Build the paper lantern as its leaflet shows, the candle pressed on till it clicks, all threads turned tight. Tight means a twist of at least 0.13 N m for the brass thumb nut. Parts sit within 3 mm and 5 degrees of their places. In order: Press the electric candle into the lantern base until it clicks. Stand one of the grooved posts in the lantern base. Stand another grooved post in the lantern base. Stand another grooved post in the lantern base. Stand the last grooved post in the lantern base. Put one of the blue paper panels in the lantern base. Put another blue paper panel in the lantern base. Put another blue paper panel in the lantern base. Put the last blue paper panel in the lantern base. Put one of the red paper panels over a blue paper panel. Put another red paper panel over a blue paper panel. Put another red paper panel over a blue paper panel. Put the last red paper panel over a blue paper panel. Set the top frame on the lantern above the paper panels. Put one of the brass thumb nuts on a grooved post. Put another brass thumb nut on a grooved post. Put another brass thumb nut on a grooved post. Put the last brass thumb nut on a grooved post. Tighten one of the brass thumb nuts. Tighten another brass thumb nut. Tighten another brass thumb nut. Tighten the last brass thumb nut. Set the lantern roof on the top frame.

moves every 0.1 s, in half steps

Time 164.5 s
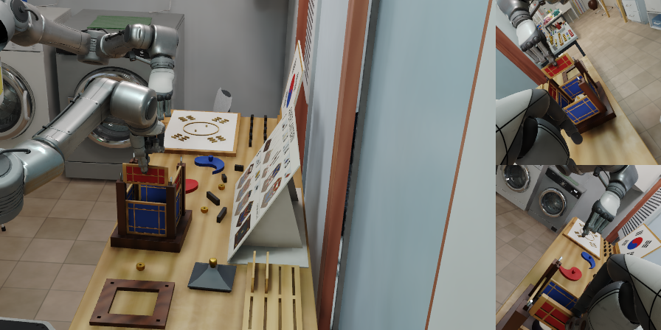C524 R448653592501600508512492599000t517541634i518557636m507549568r488547560e399619491 L444656669500600500491500600017t515473634i516425636m507454580r489456571e384627753

Rt500512496
Rt500512496
Rt500512496
R498504500t500512496
R498520500t500512496
R498536500t500512496
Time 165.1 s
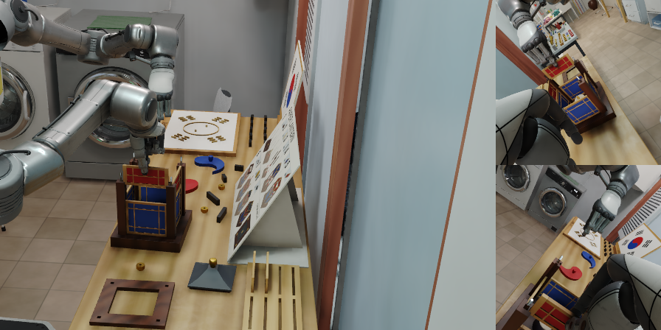C524 R448655592501600508512492599000t517541634i518557636m507549568r488547560e399620491 L444656669500600500491500600017t515473634i516425636m507454580r489456571e385627753

R498544498t500512496
R498544498t500512496
R498534498t500512496
R498522500t500512496
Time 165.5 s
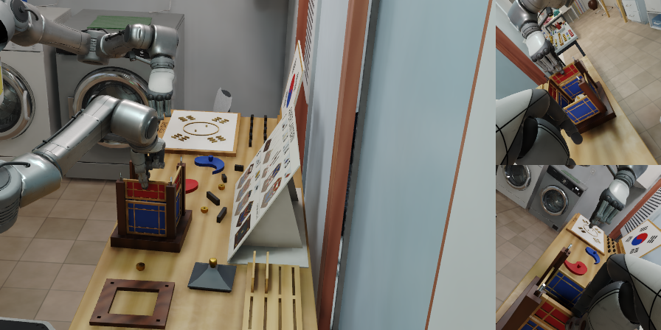C524 R448664592501600508512492599000t517541634i518557636m507549568r488547560e397625492 L444656669500600500491500600017t515473634i516425636m507454580r489456571e385627753

R498512500t500512496
Rt500512496
Rt500512496
Rt500512496
Rt500509498i501491497
Rt500503499i500497499
R498502500t500499500i500501500
